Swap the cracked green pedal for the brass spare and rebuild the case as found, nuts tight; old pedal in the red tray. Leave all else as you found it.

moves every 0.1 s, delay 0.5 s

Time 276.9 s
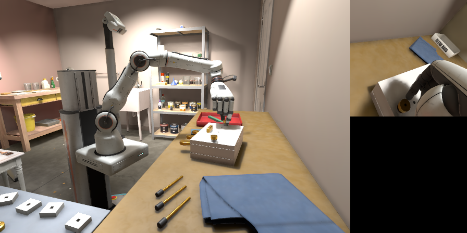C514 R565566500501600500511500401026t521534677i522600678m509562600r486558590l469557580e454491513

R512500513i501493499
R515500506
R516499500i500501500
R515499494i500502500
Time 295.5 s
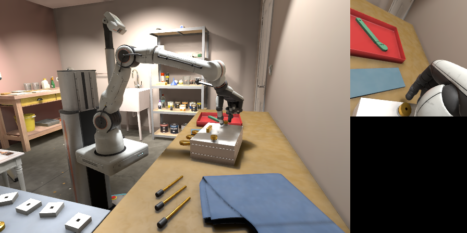C514 R566567499501600500577499564026t521534676i522600678m509562605r486557593l470556584e444486496

Rt500503500i500495500
Rt500503500i500495500
Rt500504500i500495500
Ri500494500
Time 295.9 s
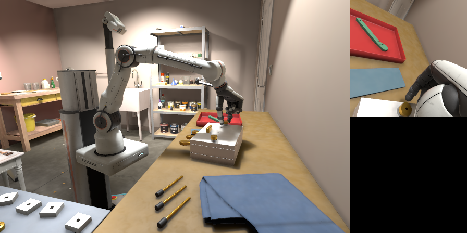C514 R566568499501600500577500564020t522537676i522596678m509562605r486557593l470556584e444486496

Rt499499500i500494500
Rt500502499i500497499
Rt501511497i502489496m500500497r500500498l501500498
Rt502520495i503482494m500499495r500500496l501501496
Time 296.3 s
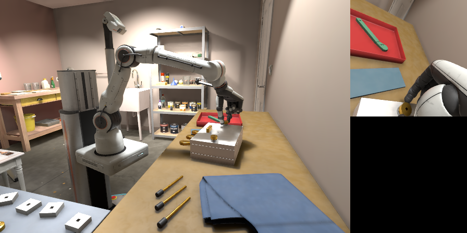C514 R566568499501600500577500564014t522540676i522590678m509562605r486557593l470556584e444486496

Rt502523493i504479492m500500495r500500496
R499498500500501500500i503479493m500500495r500500496l501501496
R499498500500509500500t502522494m500500496r500500496l501501497
R499498500500518500500m500500496r500500496l500501497
R499498499500523499500m500500496r499501496l500500497
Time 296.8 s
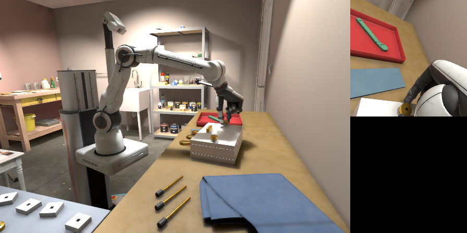C514 R566568499501600500577500564012t522541676i522586678m509562605r486557593l470556584e444486496

R499498499500524499500m500500496r499501496l500501497
R499498500499523499500m500500496r500501496l500501497
R498498499499523500500m500500496r500501497l500501497
R498498499499524500500
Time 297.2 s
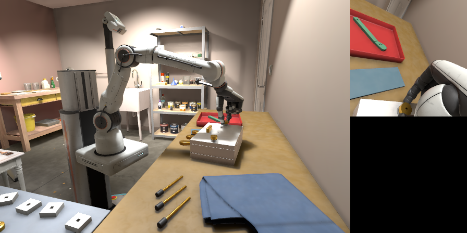C514 R566568499500600500580500560010t521543676i523585678m509562598r486557587l470557579e443485497

R498499499499524500500t505522493m500501497r499502498l500501498
R498498500499524500500
R498499500499524500500
R498499500499524500500t506521494m500501499r500502499
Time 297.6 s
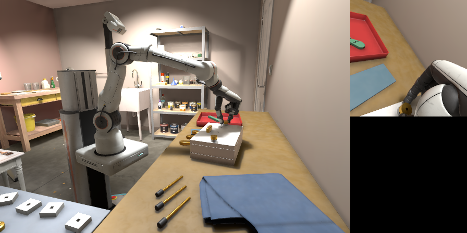C514 R566568499500600500596499528010t520543676i522585678m509562594r486558583l469558575e436482500

R498498500499524500500
R498499499499523500500
R498498499499524501500
R498498499499524501500
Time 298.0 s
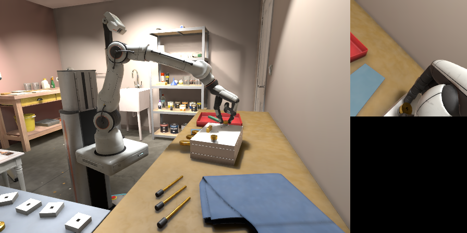C514 R566568499500600501600500492010t519544676i522586678m509563590r486559580l469560572e432481503

R498499500499524501500t508521494
R498498500499524501500
R498498500499524501500
R498499500500496500500t510521494
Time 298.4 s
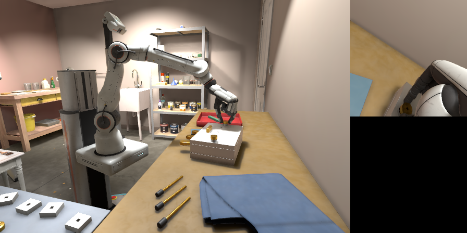C514 R567568498501600501591499458010t519544676i522586678m509564589r486561579l469560572e432481505

hold
hold
R499499500
hold
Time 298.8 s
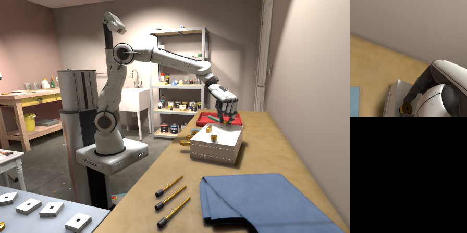C514 R567567498501600500571499429010t518544676i523586678m509564589r486561579l469560572e438483508

R498499500500502500500
R499499500500508500500
R499499500501514500500
R498499500501517500500t510522494
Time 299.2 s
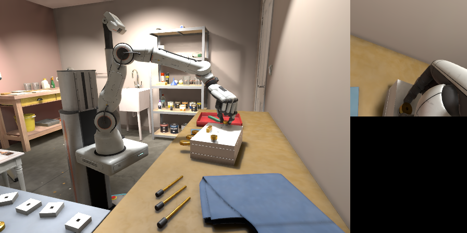C514 R567568498502600500573499432010t520544676i522586678m509564589r486561579l469560572e437482508

R498499500500517501500
R498499500500511501500
hold
Rt513522494
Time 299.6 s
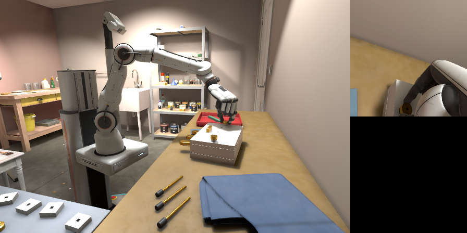C514 R567568498502600500568499427010t519544676i522585678m509564589r486561579l469560572e438483508

hold
Rt511516496i502484495
Rt503506499i500495499
Rt500499500i500501500
